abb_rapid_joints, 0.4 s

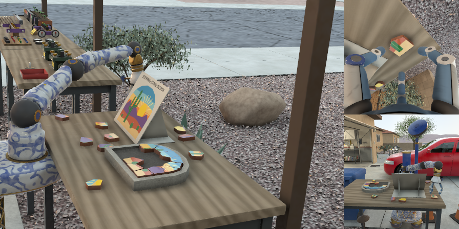R joints -50 69 -80 40 60 91 -1, 641 277 66, 18 -12 -98, 97 18 16, 80, tips 0 -48 147, 42 24 147, -41 24 147. Torso joints 416. Base. Camera -161 -1830 709, 40 87 -30, 92 -40 6
MoveAbsJ [-50.2,68.9,-80.5,40.2,60.4,91.0,-0.5], vmax, fine, tool0;
g_MoveTo 80.1;
Set_thumb [0.0,-48.4,146.7];
Set_index [41.5,23.9,146.5];
Set_middle [-41.5,23.8,146.9];
Set_torso [416.1];
Set_base [0.0,0.0,0.0];

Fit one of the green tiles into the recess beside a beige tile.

MoveAbsJ [-45.9,68.5,-77.6,36.3,63.9,94.6,-17.1], vmax, fine, tool0;
g_MoveTo 80.6;
Set_thumb [0.0,-48.5,146.7];
Set_index [41.6,23.9,146.5];
Set_middle [-41.4,24.3,146.8];
Set_base [0.0,0.1,0.0];
